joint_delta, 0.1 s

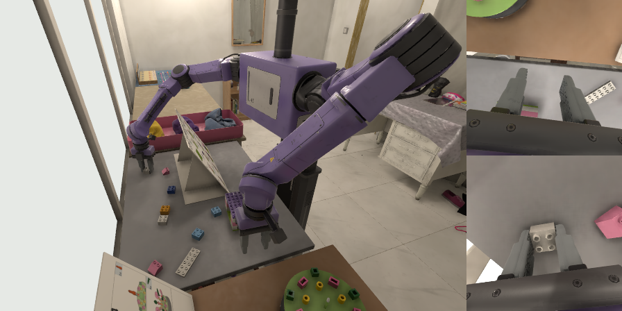R joints 80 47 64 74 -69 -66 -11, 543 -337 19, 0 0 -100, -83 56 0, 32. L joints 152 49 -6 125 -63 -46 -57, 380 361 153, 0 0 -100, 97 -26 0, 47. Torso joints 827. Base. Camera 615 673 667, -41 -75 -53, -88 48 0

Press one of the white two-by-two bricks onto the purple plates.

R500500500499500500499488 B500500500
